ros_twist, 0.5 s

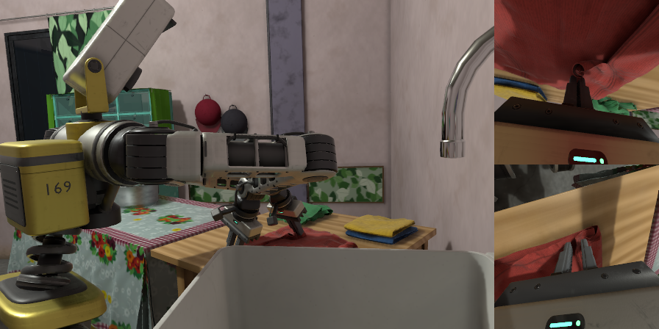R 391 -20 29, 0 43 -90, -2 90 43, 17. L 651 -43 30, 56 1 -83, -1 100 0, 3. Base. Camera -309 -838 400, 68 72 -12, 72 -69 -5

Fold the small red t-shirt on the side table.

right_twist: {linear: {x: -0.006, y: -0.052, z: 0.024}, angular: {x: -0.10, y: 0.00, z: 0.00}}
right_gripper: {position: 0.020}
left_twist: {linear: {x: -0.001, y: -0.002, z: -0.002}, angular: {x: 0.00, y: 0.00, z: 0.02}}
left_gripper: {position: 0.013}
cmd_vel: {linear: {x: 0.000, y: 0.000}, angular: {z: 0.000}}
